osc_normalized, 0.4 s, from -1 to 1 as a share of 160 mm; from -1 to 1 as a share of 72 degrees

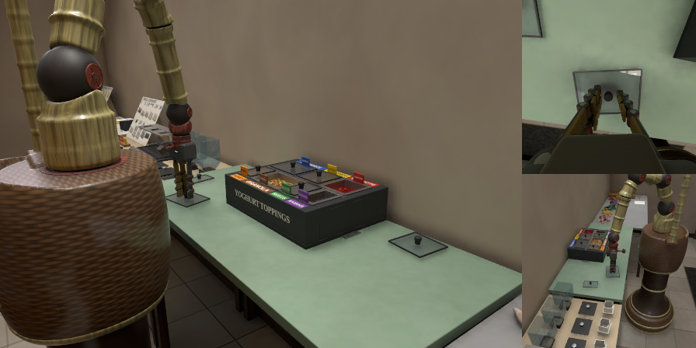R 394 303 32, 0 0 -100, 21 -98 0, 32. Base. Camera -120 -944 491, 53 80 -29, 83 -56 -3

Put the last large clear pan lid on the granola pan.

[0.000, 0.002, -0.001, 0.000, 0.000, 0.000, 1.00, 0.000, 0.000, 0.000]
